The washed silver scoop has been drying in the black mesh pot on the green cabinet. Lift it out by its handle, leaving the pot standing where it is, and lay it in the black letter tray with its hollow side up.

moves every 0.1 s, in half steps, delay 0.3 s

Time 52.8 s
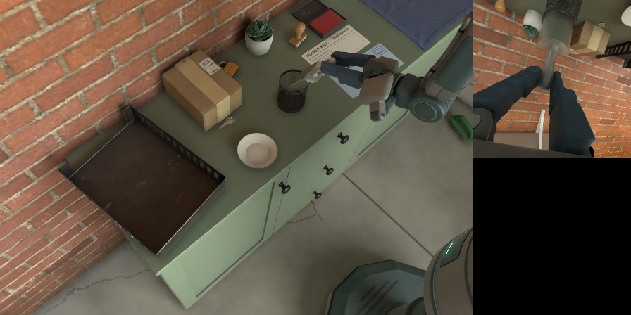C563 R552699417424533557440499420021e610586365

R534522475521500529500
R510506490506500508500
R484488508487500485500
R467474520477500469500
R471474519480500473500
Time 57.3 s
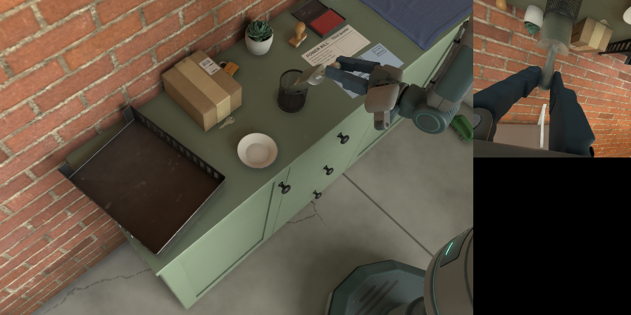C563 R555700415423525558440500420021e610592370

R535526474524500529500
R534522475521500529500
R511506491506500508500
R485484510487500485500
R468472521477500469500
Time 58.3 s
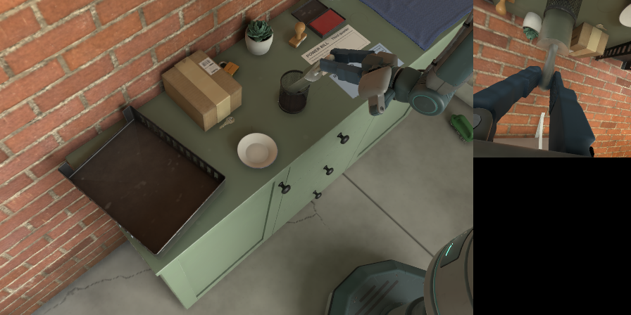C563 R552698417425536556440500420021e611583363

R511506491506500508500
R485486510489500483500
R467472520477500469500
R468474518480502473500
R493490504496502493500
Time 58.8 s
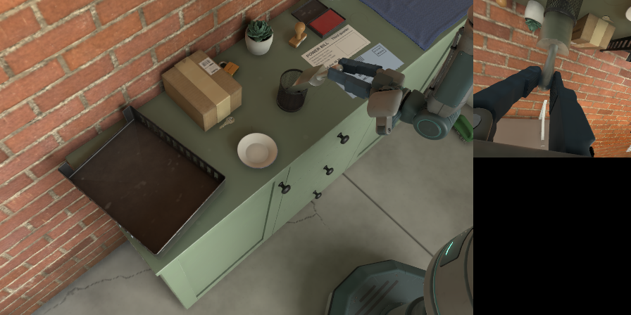C563 R557701414421519559440499420021e610596372

R518510485513500515500
R537526472521500529500
R534524475521500529500
R511506491505500506500
R483486511489500483500
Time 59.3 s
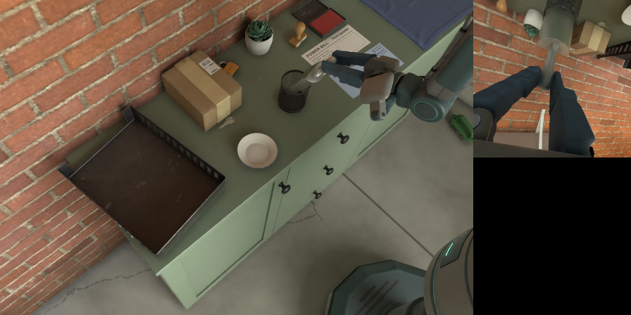C563 R554699415423527558440500420021e611585365

R468470521477500469500
R470474517480500473500
R494490502495500494500
R518510485513500515500
R535526474523500531500
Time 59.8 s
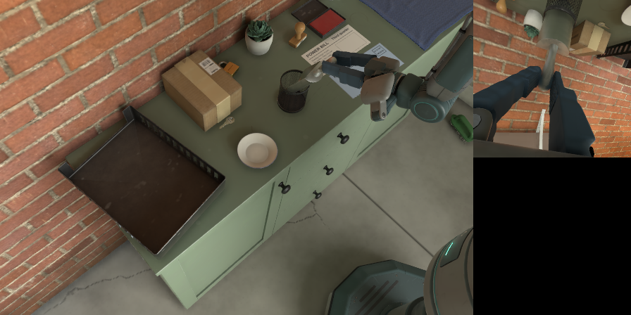C563 R553698416425533557440500420021e611586365

R534524475521500529500
R511506491505500506500
R485484510489500483500
R465470521477500469500
R468474518480500473500
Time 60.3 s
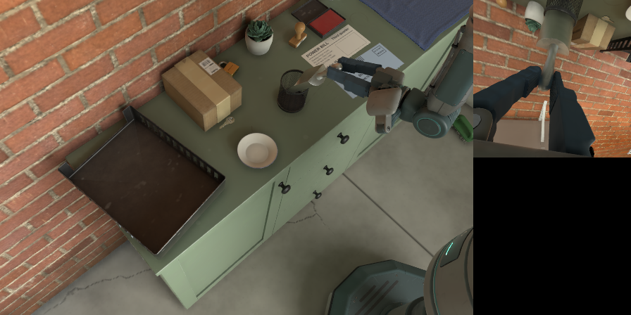C563 R557702413421516560440500420021e610594371

R494490502496500493500
R521510485513500515500
R537526472521500529500
R534524475520500527500
R511506491505500506500
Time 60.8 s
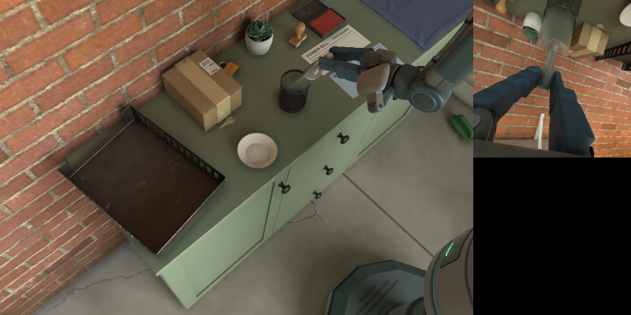C563 R552698416425534557440500420021e611581361

R482484510489500483500
R465470521479500471500
R468474518480500473500
R495492504495500494500
R521510485513500515500
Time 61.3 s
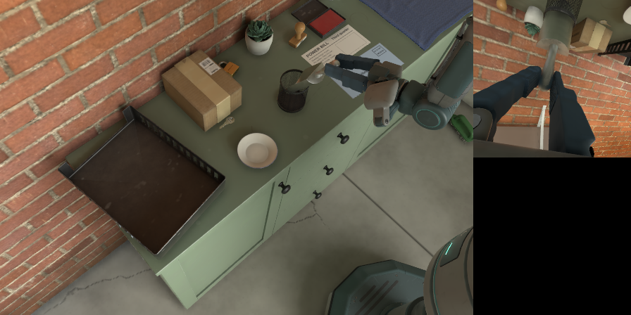C563 R554699415423528558440500420021e610590368

R537524472523500531500
R534522475521500529500
R511506491505500506500
R484486508489500483500
R465470521477500469500
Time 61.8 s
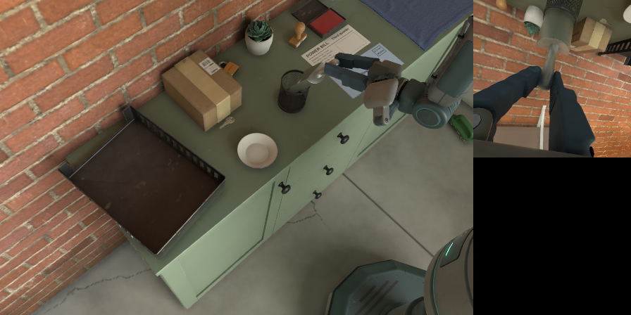C563 R556700414422522559440500420021e610589367

R468474518480500473500
R494492505496500493500
R520510483513500515500
R537524472521500529500
R537524472523500531500
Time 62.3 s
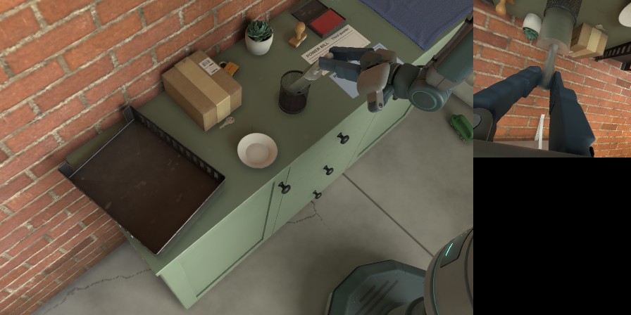C563 R551697417426538555440500420021e611581361

R525518480515500518500
R511506488506500508500
hold
R502498496
hold
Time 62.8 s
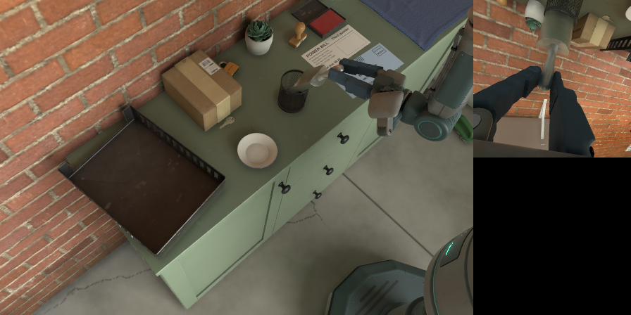C563 R558701413421515559440500420021e610596373

R498498501499500498500
R486488509491500489500
R473478517482500476500
R465470524477500469500
R470474520480500473500
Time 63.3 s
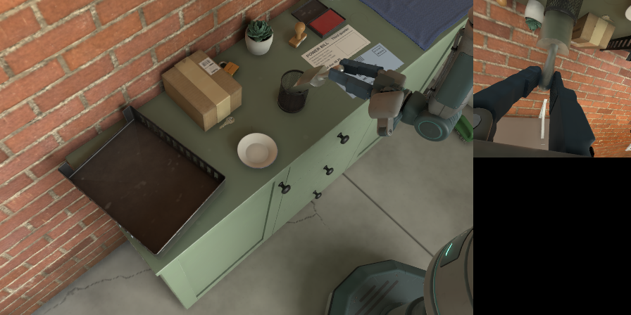C563 R558701413421516559440500420021e610596373

R494492502496502493500
R522508482514502517500
R538524471524500532500
R535522474521498529500
R511506491506500508500
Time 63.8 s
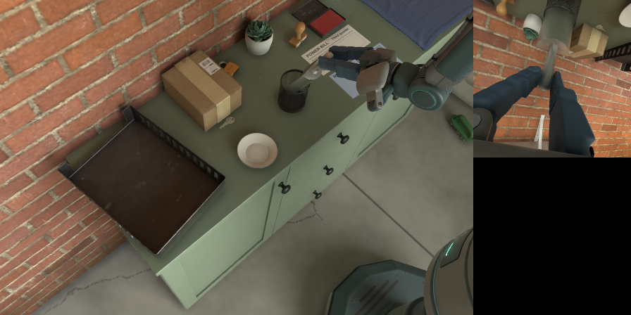C563 R552698417426536556440500420021e611580361

R484484508490500485500
R465472521479500471500
R468474518480500473500
R495492504496502493500
R523510484514500517500
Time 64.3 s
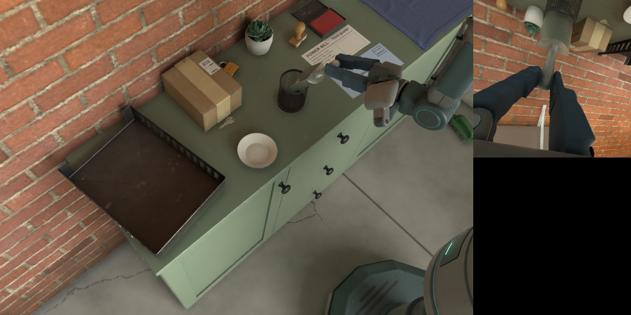C563 R555699415423527558440500420021e610590368

R538524471523500531500
R535524474521500529500
R511506491506500508500
R484486508487500485500
R467470520479500471500
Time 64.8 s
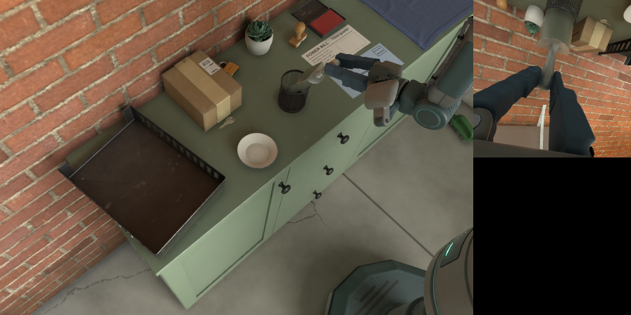C563 R556700414422521559440500420021e610589368

R470474517480500473500
R495492504496500493500
R521510485513500515500
R538526471523500531500
R535524474521500529500
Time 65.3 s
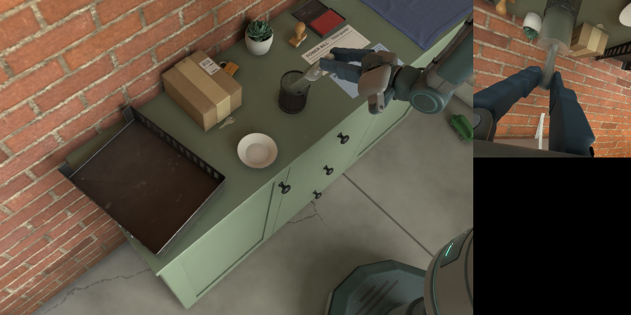C563 R552697417426537556440500420021e611581362

R512506490506500508500
R484486508490500485500
R467472520479500471500
R468474518480500473500
R495492504495500494500
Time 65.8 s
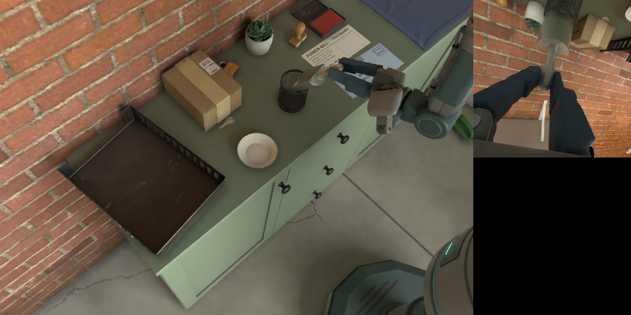C563 R557701414422520559440500420021e610595372

R523510484514500517500
R538526471523500531500
R535524474521500529500
R510506490506500508500
R485486510490500485500
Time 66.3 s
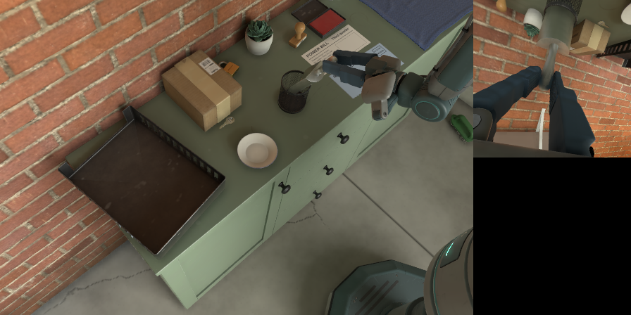C563 R555699415423526558440500420021e611585365

R468470521479500471500
R471474519480502473500
R494492502496502493500
R520512483513500515500
R538526471523500531500
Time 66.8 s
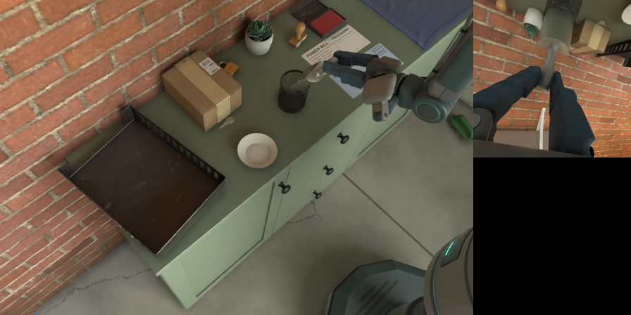C563 R553698416424532557440499420021e611586366

R537524472521500529500
R512506490506500508500
R484486508489500486500
R465470521479500471500
R468474518480500473500
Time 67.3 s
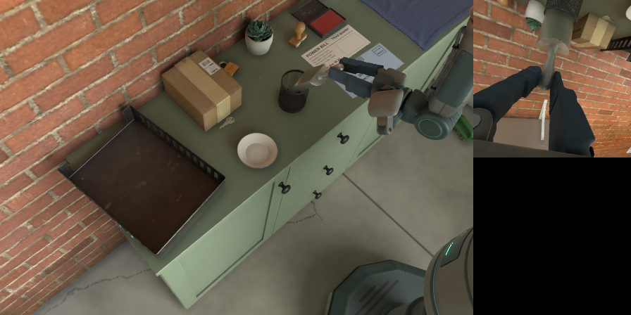C563 R558701413421515560439500420021e610595372

R494492502496500493500
R523512484513500515500
R540526473523500531500
R535524474521500529500
R511506488506500508500
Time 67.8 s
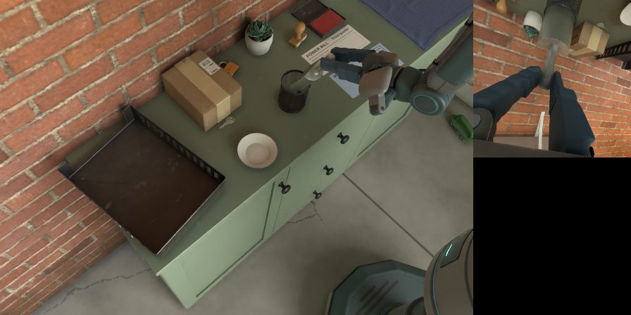C563 R553698416424532557440500420021e611582362

R484484508489500486500
R468470521479500471500
R470474520480500473500
R494492502496500493500
R522512482514500517500
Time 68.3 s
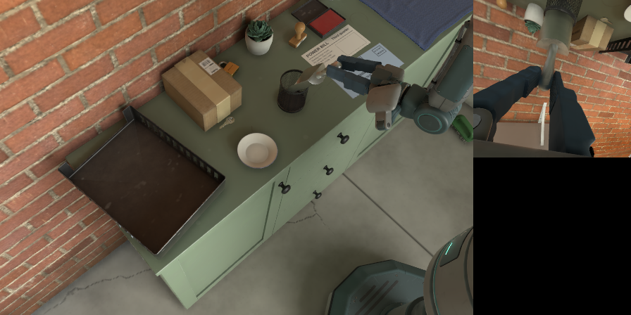C563 R556699414422524558440499420021e610592370

R538526471523500531500
R540528473523500531500
R525518480515500521500
R511506488
hold
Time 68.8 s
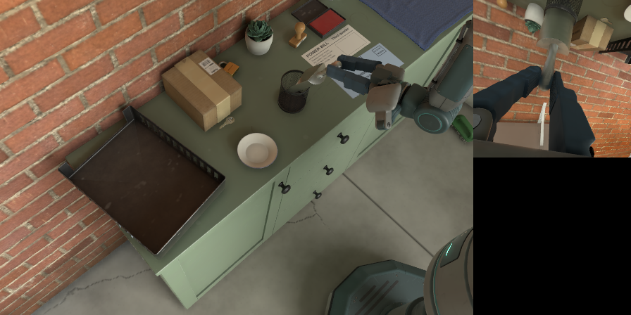C563 R557700413421518559440500420021e610591369

hold
hold
hold
R486486509493500488500
R474474519482500476500
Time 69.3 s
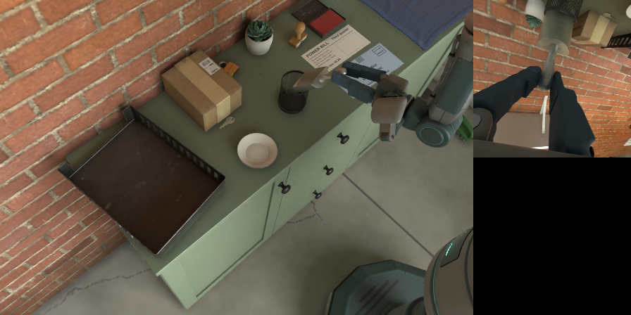C563 R559702411421511560440499420021e610600375

R465468524476500468500
R470474520480500473500
R493490504496500493500
R522510482514500517500
R538524471524500532500
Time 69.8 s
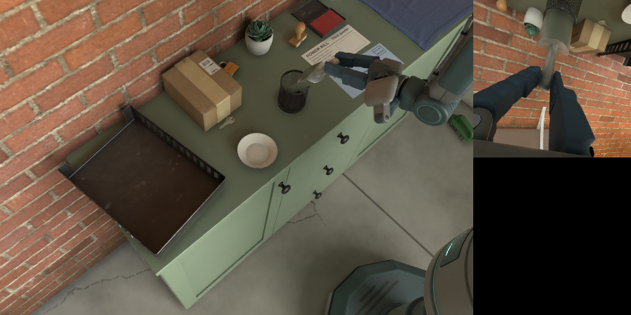C563 R554698416424530557440499420021e611587366

R535524474521500529500
R511506491506500508500
R485484510487500485500
R465468521479500471500
R468472518480502473500
